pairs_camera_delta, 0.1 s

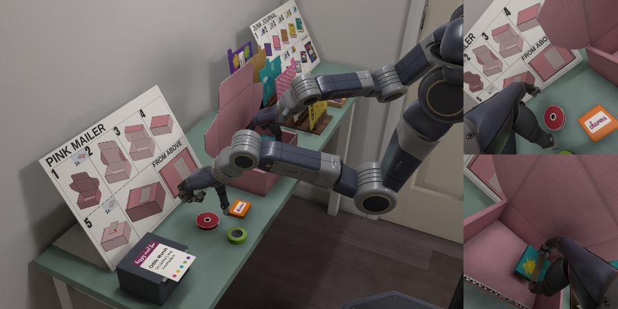R 101 -36 1390, 6 75 66, -88 -27 39, 59, tips 15 9 124, 24 83 125, 6 83 125, -10 42 56, -22 42 51. L -65 124 1165, -1 83 56, 88 27 -39, 96, tips 15 11 123, 24 -105 124, 6 -105 125, -10 -40 66, -21 -39 60. Base. Camera 815, -1 -83 -56

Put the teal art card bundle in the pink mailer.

R: position x=+1 y=+30 z=+20 rotation rx=-0.1 ry=-0.2 rz=+0.2 grip=-14 thumb thumb_x=+1 thumb_y=+22 thumb_z=-3 index index_x=-1 index_y=-10 index_z=-1 middle middle_x=-1 middle_y=-11 middle_z=-2 ring ring_x=+0 ring_y=+0 ring_z=+0 little little_x=+0 little_y=+0 little_z=+0 | L: position x=+0 y=+0 z=+0 thumb thumb_x=+0 thumb_y=+1 thumb_z=+0 index index_x=-1 index_y=+0 index_z=+0 middle middle_x=+0 middle_y=+0 middle_z=+0 ring ring_x=+0 ring_y=+0 ring_z=+0 little little_x=+0 little_y=+0 little_z=+0 | base forward=+0 left=+0 turn_left=+0.0
